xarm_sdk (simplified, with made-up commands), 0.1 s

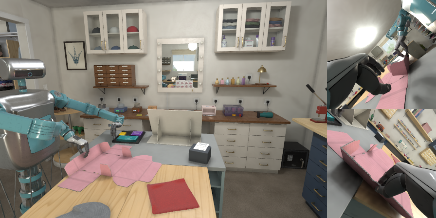R 390 11 52, 16 -2 -99, 98 -13 16, 0, tips 16 40 123, 20 53 125, 5 53 125. L 477 267 83, 12 -69 -71, -13 70 -70, 40, tips 15 -20 124, 21 -74 125, 4 -74 125. Base. Camera 1005 -979 585, -12 97 -22, 99 12 -1
right.set_servo_cartesian([389.8, 10.5, 52.0, 170.8, -0.1, 82.6])
right.set_gripper_position(0)
right.move_thumb(15.7, 39.7, 123.4)
right.move_index(19.9, 52.6, 125.1)
right.move_middle(5.0, 52.7, 124.7)
left.set_servo_cartesian([477.1, 267.1, 83.3, -135.3, -0.1, -169.9])
left.set_gripper_position(351)
left.move_thumb(15.2, -19.5, 124.2)
left.move_index(21.2, -74.1, 124.9)
left.move_middle(4.1, -74.2, 125.2)
base.move(0.0, 0.0, 0.0)

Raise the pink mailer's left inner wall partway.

right.set_servo_cartesian([389.0, 10.8, 50.9, 171.1, -0.1, 82.6])
right.set_gripper_position(4)
right.move_thumb(19.6, 69.9, 107.7)
right.move_index(19.2, 30.8, 113.8)
right.move_middle(5.0, 42.4, 118.6)
left.set_servo_cartesian([477.2, 267.2, 83.3, -135.3, -0.1, -169.9])
left.set_gripper_position(350)
left.move_thumb(15.4, -19.4, 124.2)
left.move_middle(4.2, -74.0, 125.2)
